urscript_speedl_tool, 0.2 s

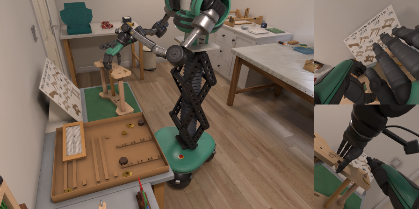R -258 489 1317, -41 88 -23, -77 -47 -44, 29, tips 56 104 74, 27 143 97, 5 153 102, -18 145 98, -39 121 88. L -260 504 1207, 0 100 -1, 82 1 57, 58, tips 15 -11 124, 21 -83 125, 4 -84 126, -13 -84 122, -28 -79 109. Base. Camera 750, 0 54 84, 100 0 0

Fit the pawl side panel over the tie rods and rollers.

speedl(in_tool([0.000, 0.000, 0.000, 0.00, 0.00, 0.00]), a=5) # right
rq_move(177) # right
set_thumb([0.000, 0.000, 0.000]) # right
set_index([0.000, 0.000, 0.000]) # right
set_middle([0.000, 0.000, 0.000]) # right
set_ring([0.000, 0.000, 0.000]) # right
set_little([0.000, 0.000, 0.000]) # right
speedl(in_tool([0.007, -0.001, 0.000, 0.00, 0.00, 0.00]), a=5) # left
rq_move(141) # left
set_thumb([0.000, 0.000, 0.000]) # left
set_index([0.000, 0.000, 0.000]) # left
set_middle([0.000, 0.000, 0.000]) # left
set_ring([0.000, 0.000, 0.000]) # left
set_little([0.000, 0.000, 0.000]) # left
set_base([0.000, 0.000, 0.00])
